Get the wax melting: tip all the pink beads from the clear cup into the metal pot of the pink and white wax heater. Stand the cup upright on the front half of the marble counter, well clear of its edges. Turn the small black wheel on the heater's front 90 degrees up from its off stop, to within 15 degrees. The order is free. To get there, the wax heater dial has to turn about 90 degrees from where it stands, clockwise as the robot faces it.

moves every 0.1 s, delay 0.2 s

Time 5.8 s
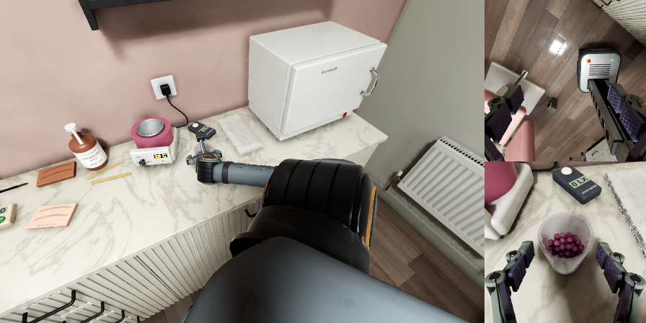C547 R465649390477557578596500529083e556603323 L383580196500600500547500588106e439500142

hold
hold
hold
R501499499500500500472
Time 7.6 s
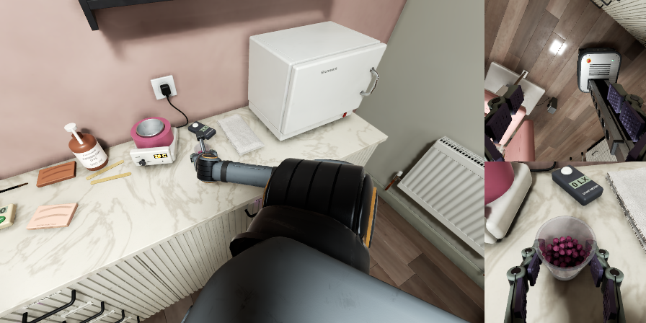C547 R464650393476558578596501528055e554605322 L383580196500600500547500588106e439500142

R495471501
R487459503500502500500
R478450505500504500500
R469448506500505500500
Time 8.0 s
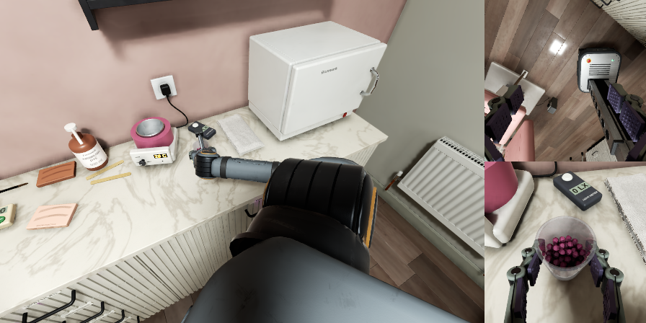C548 R463645393476558578596501529055e554601326 L383580196500600500547500588106e439500142

R462452506500505500500
R456458507498505501500
R451462507496505503500
R447468507494505506500
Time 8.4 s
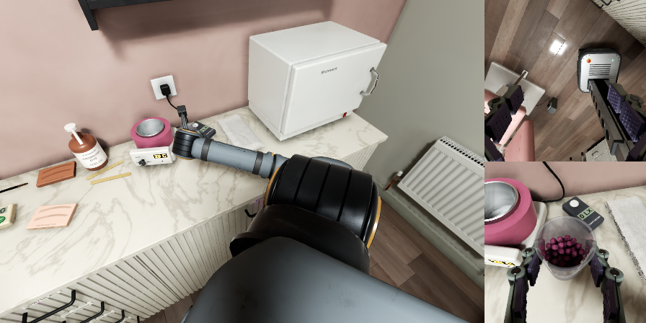C547 R453627395481558579597501523055e541607328 L383580196500600500547500588106e439500142

R445473506491505508500
R443480505488505510500
R441487505486505511500
R441497503486505512500
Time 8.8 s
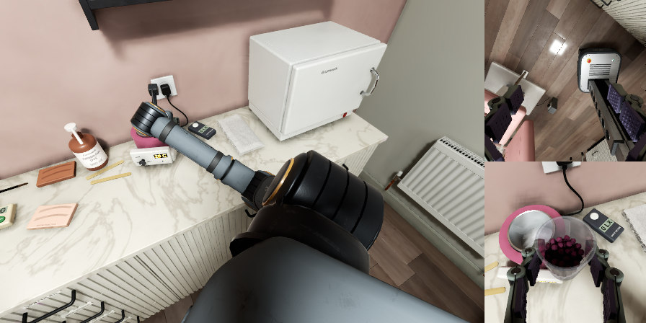C547 R434615398483564575598508516055e511612324 L383580196500600500547500588106e440500142

R445504501485505513500
R459511498485504513500
R474514498486503513500
R488513499490502510500
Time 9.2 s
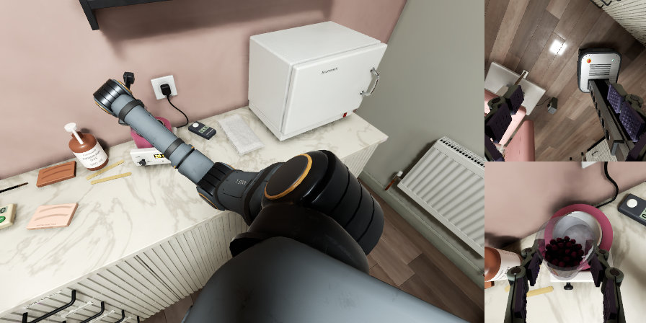C547 R412613400478574563597524506055e487603323 L383580196500600500547500588106e440500141

R497509500493501507500
R501505501
hold
R501500500
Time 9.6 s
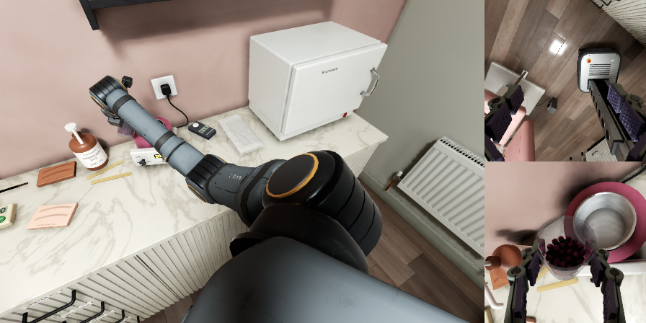C548 R404618400469579553593537499055e484599325 L384580196500600500547500588106e440500141

R501499499
R501499499500500501500
hold
hold
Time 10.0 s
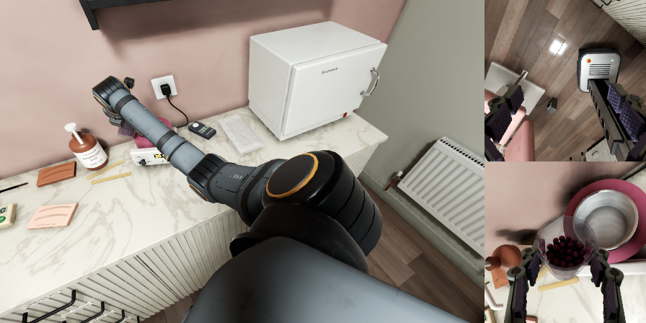C548 R404618400469579552593537499055e484599325 L383580196500600500547500588106e440500141

R501499500498501501500
R501500500496501503500
R500502501493502507500
R500503502490503510500
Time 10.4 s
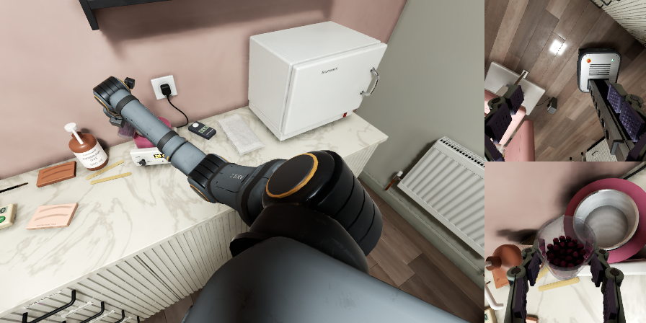C548 R404618400468580551592538498055e485599325 L383580196500600500547500588106e440500141

R500504504487503512500
R501503505486503513500
R501503505485503514500
R502502503485504515500
